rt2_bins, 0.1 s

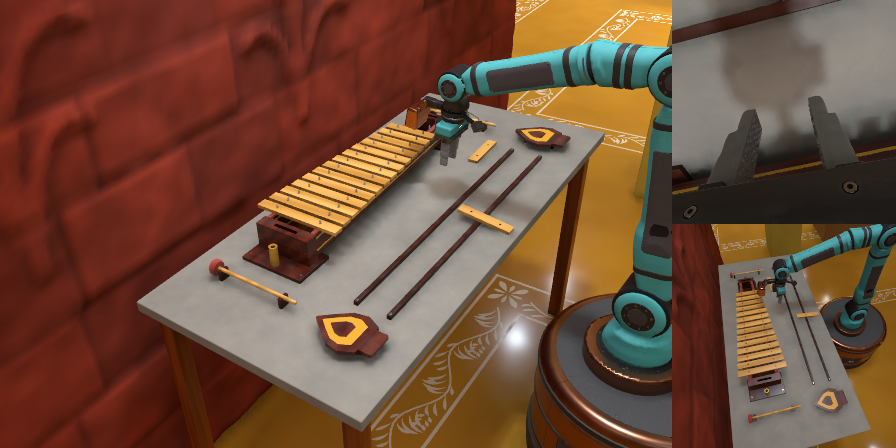R 553 -331 867, 7 -4 -100, 50 86 0, 40. Base. Camera 643 1367 1800, 11 -82 -56, -99 -10 -5

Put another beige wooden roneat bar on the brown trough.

0 119 143 125 127 126 128 163 128 128 128
